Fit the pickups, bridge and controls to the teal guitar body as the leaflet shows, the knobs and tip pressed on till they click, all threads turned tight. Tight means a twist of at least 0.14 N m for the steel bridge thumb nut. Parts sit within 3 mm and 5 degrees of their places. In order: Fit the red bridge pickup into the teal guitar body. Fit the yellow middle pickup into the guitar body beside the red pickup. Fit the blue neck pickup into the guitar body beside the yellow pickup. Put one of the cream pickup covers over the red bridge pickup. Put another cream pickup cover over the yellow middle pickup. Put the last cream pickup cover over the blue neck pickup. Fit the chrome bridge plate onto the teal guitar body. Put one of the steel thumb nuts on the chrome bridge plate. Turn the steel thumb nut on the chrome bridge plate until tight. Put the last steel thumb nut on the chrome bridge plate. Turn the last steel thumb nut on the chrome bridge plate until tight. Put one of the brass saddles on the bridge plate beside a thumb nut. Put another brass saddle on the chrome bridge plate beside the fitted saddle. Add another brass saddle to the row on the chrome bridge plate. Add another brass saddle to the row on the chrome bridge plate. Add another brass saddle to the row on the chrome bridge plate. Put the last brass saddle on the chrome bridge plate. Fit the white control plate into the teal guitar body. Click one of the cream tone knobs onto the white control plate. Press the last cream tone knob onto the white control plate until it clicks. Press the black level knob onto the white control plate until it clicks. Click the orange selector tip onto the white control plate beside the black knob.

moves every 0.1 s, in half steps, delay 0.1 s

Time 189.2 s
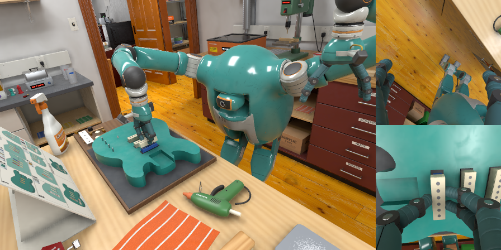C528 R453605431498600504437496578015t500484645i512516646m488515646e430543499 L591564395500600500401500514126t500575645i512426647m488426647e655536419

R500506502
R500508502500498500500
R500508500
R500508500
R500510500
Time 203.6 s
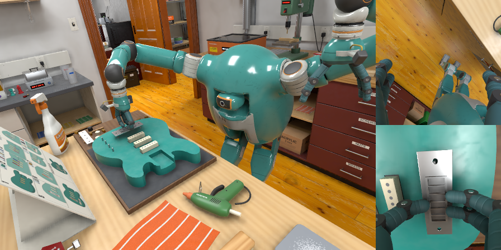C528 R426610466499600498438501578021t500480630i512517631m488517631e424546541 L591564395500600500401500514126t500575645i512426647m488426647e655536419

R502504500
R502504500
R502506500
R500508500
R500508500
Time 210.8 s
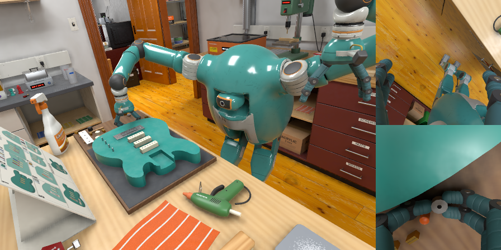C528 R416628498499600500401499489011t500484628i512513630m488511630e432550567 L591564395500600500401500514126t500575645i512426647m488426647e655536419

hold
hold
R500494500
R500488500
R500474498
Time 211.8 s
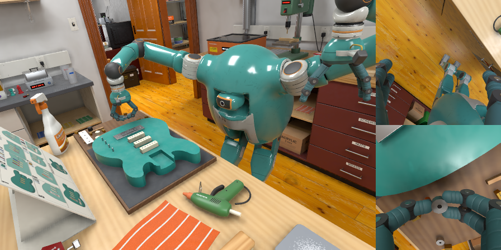C528 R416612493500600499403500474010t500485629i512513631m488511630e432548567 L591564396500600499401500514126t500575645i512426647m488426647e655536419

R500470407500432500500e470488418
R501486403498430500500e473490410
R501500411498436498500i500495497
R500502419498446500500
R500506431500460500500
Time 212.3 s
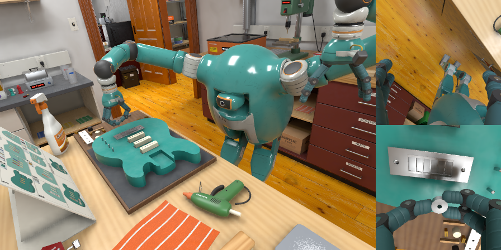C528 R416606469501600499437499423010t500485629i512513630m488511630e425546545 L591564395500600500401500514126t500575645i512426647m488426647e655535419

R499510445500472500500
R500514465498486502500
R501514482
R501510494
R498504500500500500500
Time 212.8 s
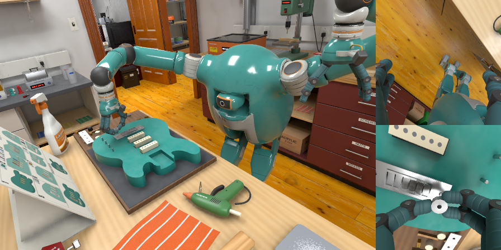C528 R416609458500600498451498413010t500485629i512513630m488511630e423548532 L591564395500600500401500514126t500575645i512426647m488426647e655535419

hold
hold
R500500498500512500500
R500500498500526500500
R500500498500548500500
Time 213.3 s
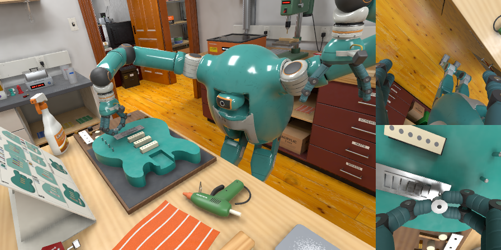C528 R416610458500600498446499416010t500485629i512513630m488511630e423548532 L591564395500600500401500514126t500575645i512426647m488426647e655535419

R500500498500566500500e502492498
R500500498500578500500
R500498498500582500500
R500500500502584500500
R498500500502584500500
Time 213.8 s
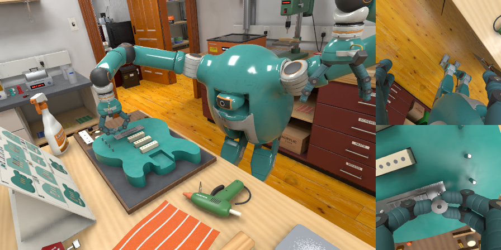C528 R416610457500600499405500468010t500485629i512513630m488511630e423547531 L591564395500600500401500514126t500575645i512426647m488426647e655535419

R498500498500586500500e503492496
R500500498500586502500
R500500498500584502500
R500500500500580500500
R500500500500570500500
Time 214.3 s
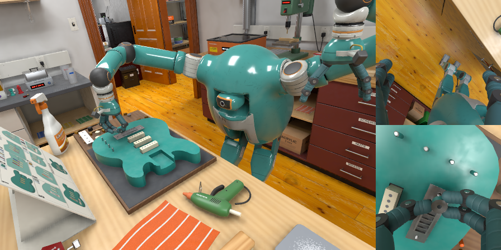C528 R416610457500600499411500546010t500485629i512513630m488511630e423546530 L591564395500600500401500514126t500575645i512426647m488426647e655536419

R498500500500558500500t500503499m500496498
R498500498498542500500e502492498
R500502498498526500500
hold
R500500502502502500500
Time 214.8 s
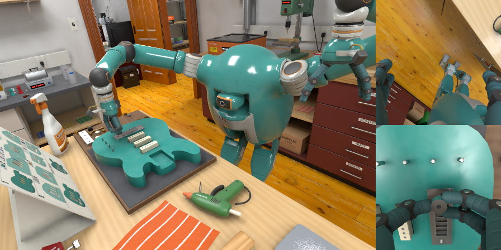C528 R416610456501600498438502578010t500484629i512512630m488511630e424545530 L591564395500600500401500514126t500575645i512426647m488426647e655536419

hold
R500500500500500500500
hold
R500504500
R502508502
R502510502500500502500
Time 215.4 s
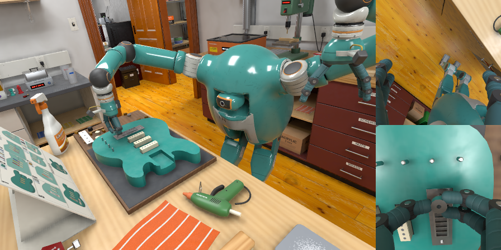C528 R416610457501600499438501578010t500484629i512512630m488511630e423545530 L591564395500600500401500514126t500575645i512426647m488426647e655536419

R502510502
R502510502
R500510500
R500508500
R500508500
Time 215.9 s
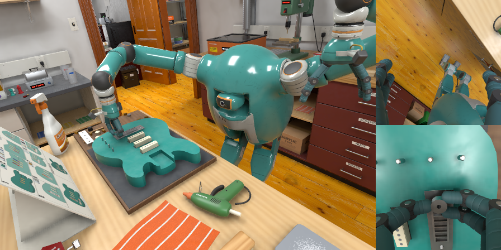C528 R416613457500600499438501578010t500484629i512512630m488511630e423546531 L591564395500600500401500514126t500575645i512426647m488426647e655536419

R500510500
R500508500
R500504500
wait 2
Rt500502499i500498499m500498499
Rt500500501i500499500m500499500
Rt500498500i500502500m500502500
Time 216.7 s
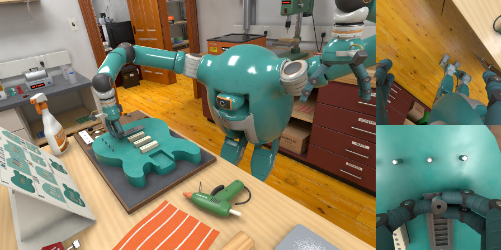C528 R416615457500600499438501578011t500484629i512512630m488511630e423546530 L591564395500600500401500514126t500575645i512426647m488426647e655536419

Rt500497500i500503500m500503500
R500502500t500496500i500504500m500504500
Rt500492500i500508500m500510500
Rt500492501i500508500m500512500
Rt500492501m500512500
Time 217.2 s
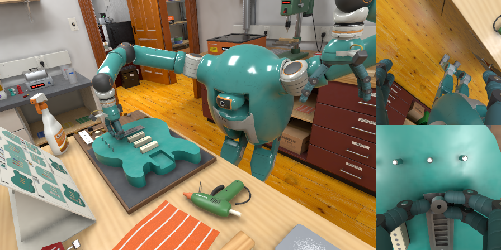C528 R416615457500600499438501578020t500480630i512517630m488515630e423546530 L591564395500600500401500514126t500575645i512426647m488426647e655536419

Rt500498500m500506500
Rt500501499m500500501
R502496500t500503499
R507490505
R518488515m500499500
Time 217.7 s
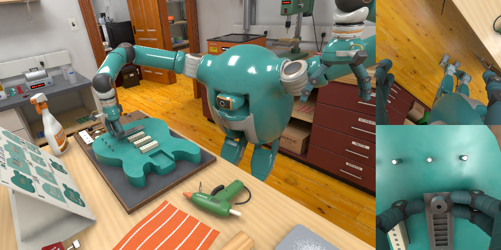C528 R416615457500600499438501578032t500475629i512523630m488524631e423546531 L591564395500600500401500514126t500575645i512426647m488426647e655536419

R530492525
R535496530
R535500530
R527506523500500498500
R514512511
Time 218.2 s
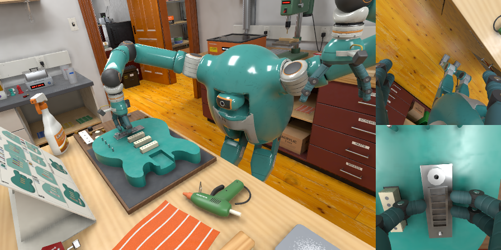C528 R424613464499600499438501578030t500476629i512523630m488523631e424545538 L591564395500600500401500514126t500575645i512426647m488426647e655536419

R505512505
hold
R500502500
hold
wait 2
R500502500
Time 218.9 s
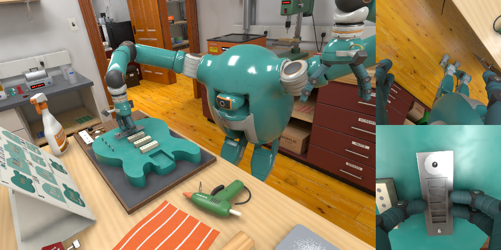C528 R426615465500600499438501578030t500476629i512523630m488523631e424546539 L591564395500600500401500514126t500575645i512426647m488426647e655536419

hold
R500502500
R500504500t500504500i500495500m500495500
hold
R500502500m500495500
Rt500503500i500495500m500495500
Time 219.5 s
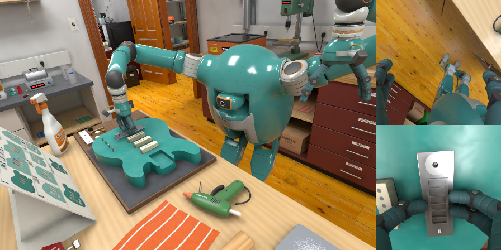C528 R426615465500600499438501578025t500478629i512520630m488520630e424546539 L591564395500600500401500514126t500575645i512426647m488426647e655536419

Rt500498500i500500501m500500501
Rt500500499i500499499m500499499
Rt500501499i500498499m500498499
Rt500503499i500497499m500497499
hold
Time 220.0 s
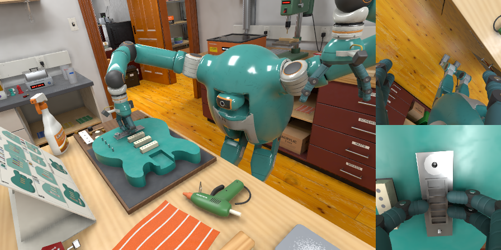C528 R426615465500600499438501578022t500479628i512518630m488518630e424546539 L591564396500600500401500514126t500575645i512426647m488426647e655536419

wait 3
R502502500
hold
hold
R502502500
Rt500503499i500497499m500497499
R502504500
hold
hold
R500500500
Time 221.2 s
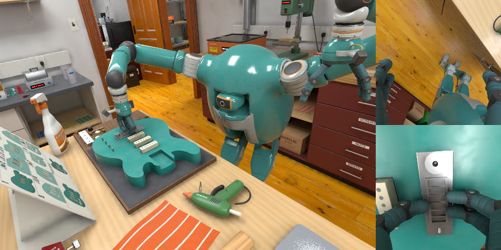C528 R426615465500600499438501578021t500480629i512518630m488518630e424546539 L591564395500600500401500514126t500575645i512426647m488426647e655536419

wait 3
Rt500502499i500498499m500498499
Rt500501500i500499500m500499500
Rt500499500i500501500m500501500
Rt500497500i500503500m500503500
Rt500496500i500504500m500504500
Rt500497500i500504500m500504500
hold
Rm500502500
R498498500i500501500
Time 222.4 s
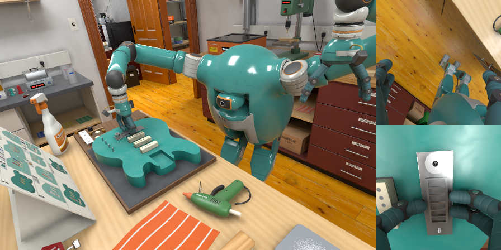C528 R426615465500600499438501578029t500476629i512522630m488522630e424546539 L591564395500600500401500514126t500575645i512426647m488426647e655536419

R496492497
R490490490
R475494478
R466498472
R464500472
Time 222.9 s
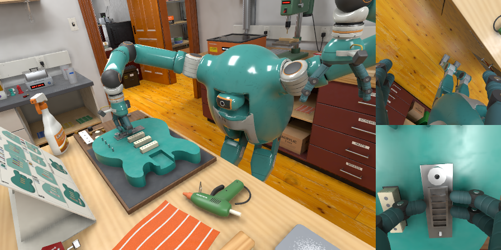C528 R422614462500600499438501578030t500476629i512523630m488523630e423546537 L591564396500600500401500514126t500575645i512426647m488426647e655536419

R470502475
R481504482
R489506492
hold
hold
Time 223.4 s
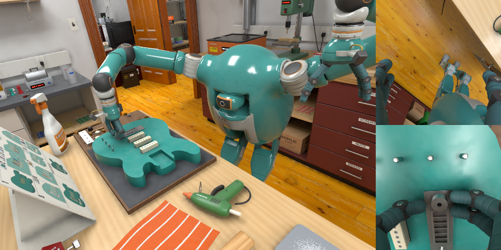C528 R417615457500600499438501578030t500476629i512523630m488523630e423547531 L591564395500600500401500514126t500575645i512426647m488426647e655536419

R500500500
hold
Rt500506500i500495500m500495500
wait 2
Rt500499500i500499500m500499500
Rt500500499i500499499m500499499
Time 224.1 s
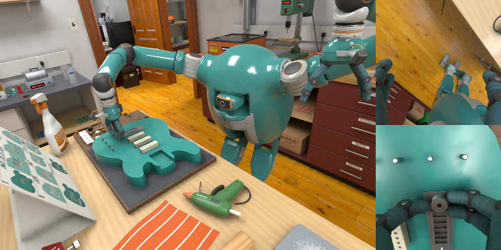C528 R416615457500600499438501578020t500481629i512518630m488518630e423547531 L591564395500600500401500514126t500575645i512426647m488426647e655536419

Rt500498500i500500501m500500501
Rt500501500i500498500m500498500
Rt500501501i500499500m500499500
R500498500500494500500
R500496500500480500500t500503499i500498499m500498499
R500496500500458500500t500501500i500500501m500500501
R500496500500424500500i500500501m500500501e500500500
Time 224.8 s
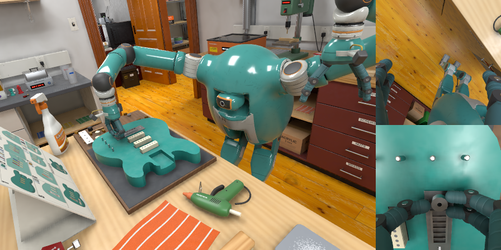C528 R417614457500600499433501574019t500481629i512517630m488517630e423547531 L591564395500600500401500514126t500575645i512426647m488426647e655536419

R500498500500398500500
R500500502500390500500
R500502502500390498500e500502502
R500500502500390498500
R500498502500388500500
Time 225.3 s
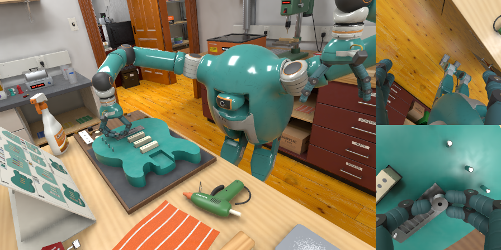C528 R416614458501600499400500493018t500482629i512517631m488517631e423548531 L591564395500600500401500514126t500575645i512426647m488426647e655536419

R498500502500388500500
R498502502500390500500e500500500
R498504500500390500500
R500504500500406500500t500504501i500494500m500495500
R500504502500450500500
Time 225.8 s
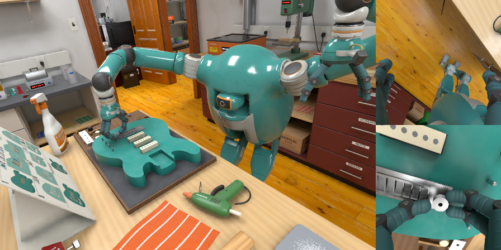C528 R416614458500600499457499410018t500482629i512517631m488517631e422549532 L591564395500600500401500514126t500575645i512426647m488426647e655536419

Rt500504500m500494499
R500500500500498500500t500501500i500500499m500500499
Rt500501499i500497498m500498499
Rt500503497i500496497m500497498
R500500500500520500500
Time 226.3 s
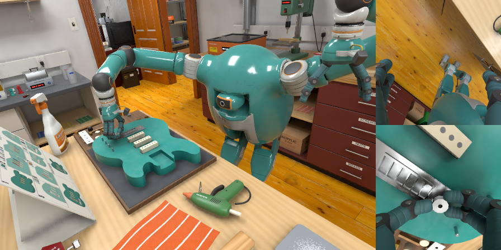C528 R416614458500600499478499402013t500485630i512514631m488514631e422550532 L591564395500600500401500514126t500575645i512426647m488426647e655536419

R500500500500566500500t500503498i500495498m500496498
R502498500500602500500
R502498500500616500500e503490496
R502498500500618500500
R502498500500618500500t500504498i500495498m500496498
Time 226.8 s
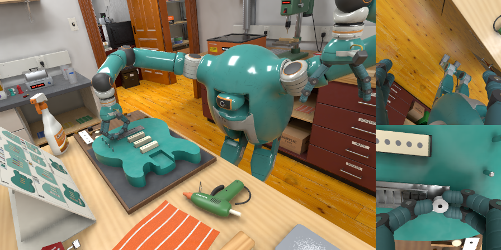C528 R416615457500600499423500436011t500485629i512513631m488513631e422549531 L591564395500600500401500514126t500575645i512426647m488426647e655536419

R500498500500618500500
R500498498500618500500e503490496
R500498498500618502500
R500498500500618502500
R500498500500618500500
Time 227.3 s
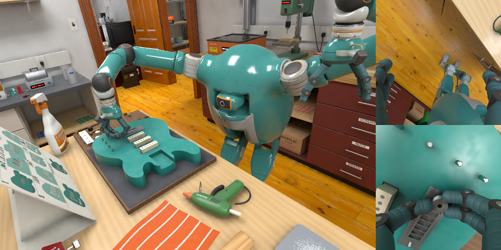C528 R416615457500600499409501542011t500485629i512513631m488513630e423548531 L591564395500600499401500514126t500575645i512426647m488426647e655535419

R498498500500618500500e502492498
R498498500500618500500
R498498500500618502500
R498498500500618502500e503492496
R498498502500618500500
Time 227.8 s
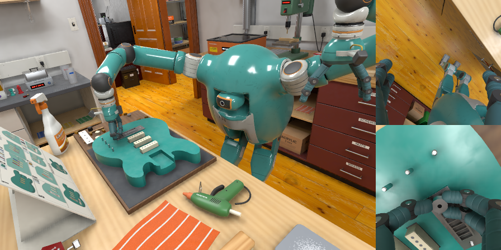C528 R416615457500600499498501600011t500485629i512513631m488513630e423547530 L591564395500600500401500514126t500575645i512426647m488426647e655535419

R498498502500618500500
R498498502500618500500e504488501
R498498502500618502500
R498498502500618502500
R498498502500618500500
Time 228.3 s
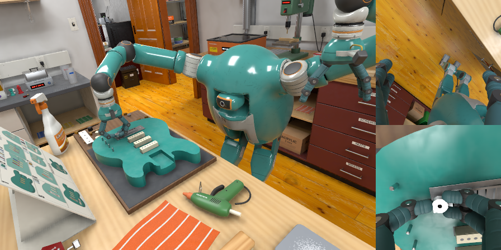C528 R416615457500600499589500545011t500485629i512513631m488513630e424544530 L591564395500600500401500514126t500575645i512426647m488426647e655536419

R499498504498620500500
R499498504500618502500e504488501
R499498504500618500500
R500498502500618500500
R500498502500618500500
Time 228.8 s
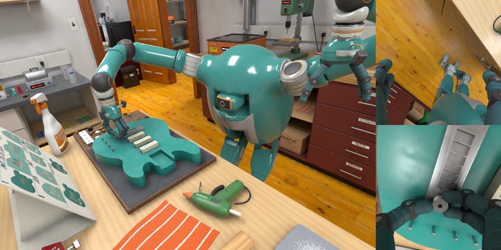C528 R416615457500600499580499439011t500485629i512513631m488513630e424543530 L591564395500600500401500514126t500575645i512426647m488426647e655536419

R500498502500600500500e504490501
R500498502500554500500
R500496502500516500500
hold
hold
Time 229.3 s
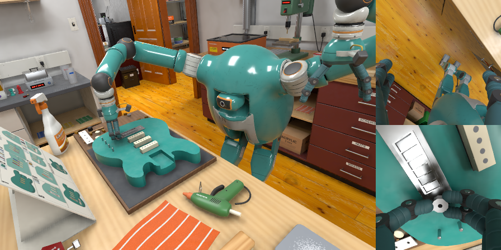C528 R416615458501600499523499403011t500486629i512513631m488513630e425541530 L591564395500600500401500514126t500575645i512426647m488426647e655536419

Rt500503498i500497498m500498499
Rt500501500i500499500m500499500
Rt500499500i500501500m500501500
Rt500497500i500502500m500502500
Rt500496499i500503499m500503499
Rt500497500
Rt500499500
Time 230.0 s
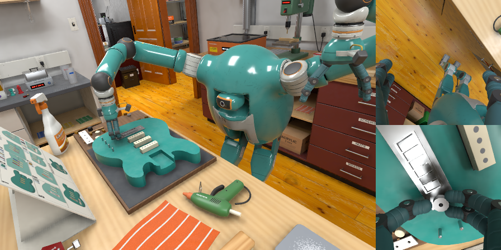C528 R416614458501600499523499403017t500482629i512517632m488516631e425541530 L591564395500600500401500514126t500575645i512426647m488426647e655536419

hold
R500500500500494500500
R500498500500480500500
R498496498500456500500
R498498498500422500500i500501500
R498500498500396500500i500500499
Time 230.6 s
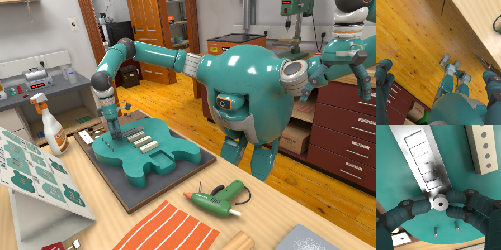C528 R415614458500600499539499408018t500482629i512517631m488517630e425542530 L591564395500600500401500514126t500575645i512426647m488426647e655536419

R498500498500386500500e498504500
R498500498500386500500
R500500498500386500500
R502502498500386500500
R500500498500386500500e500500498
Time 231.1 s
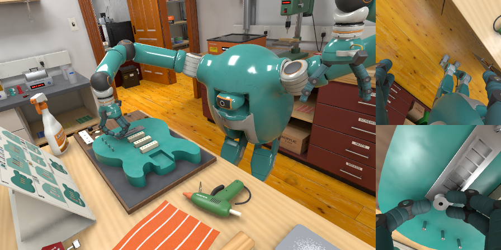C528 R415614457500600499599500488018t500482629i512517630m488517630e424544530 L591564395500600500401500514126t500575645i512426647m488426647e655535419

R500500498502386500500
R502500498500386500500
R502500498500386498500
R502500500500386500500
R502500498500386500500e500500500
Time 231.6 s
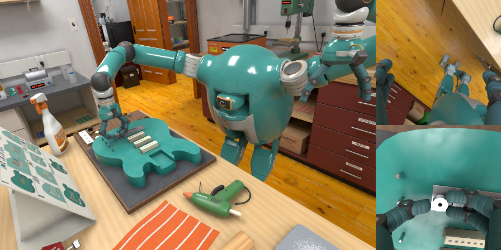C528 R416614457501600499557501582018t500482629i512517630m488517630e423545530 L591564395500600500401500514126t500575645i512426647m488426647e655536419

R502500500500386500500
R502500500500386500500
R502502502500386500500
R502500502500386500500
R502500502500386500500e500500500
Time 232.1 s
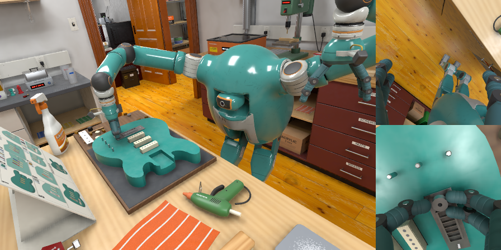C528 R416614457500600499454501589018t500482629i512517630m488517630e423547530 L591564395500600500401500514126t500575645i512426647m488426647e655536419

R502500502500386500500
R502498500500386500500
R500500502500384500500
R498500502500384500500
R500502502500386498500e500500500
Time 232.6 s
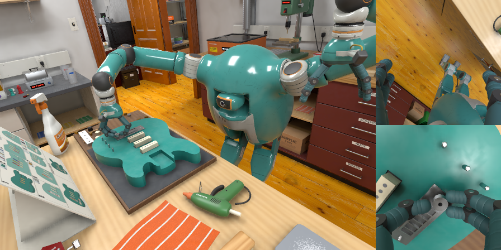C528 R416614457500600498400500500018t500482629i512517630m488517630e422548531 L591564395500600500401500514126t500575645i512426647m488426647e655536419

R500500502500386498500
R498500500500386500500
R498504502500386500500
R498504500500404500500t500505500i500495500m500495500
R498502500500448500500
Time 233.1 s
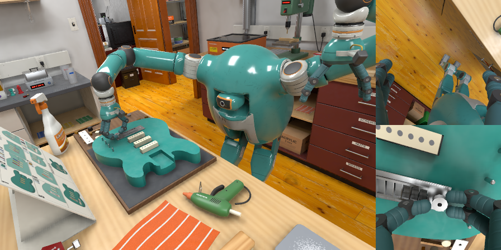C528 R416614458501600499453499412018t500482629i512517630m488517630e422550532 L591564395500600500401500514126t500575645i512426647m488426647e655536419

hold
R500500500t500499500i500499500m500500501
Rt500501499i500498499m500499499
Rt500503497i500497498m500497498
Rt500505497i500496498
hold
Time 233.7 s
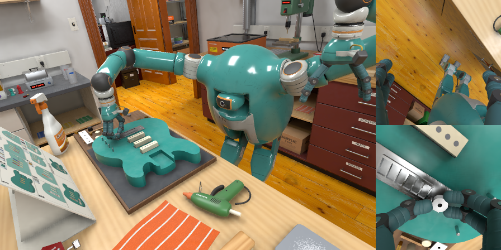C528 R416614458501600499474499403012t500485629i512514630m488513630e422551532 L591564395500600500401500514126t500575645i512426647m488426647e655536419

R500500500500518500500i500496498m500496498e502492500
R500500500500564500500
R502500498500602500500m500497499
R502500498500616500500t500504498i500496498
R502498498500618500500e503490496
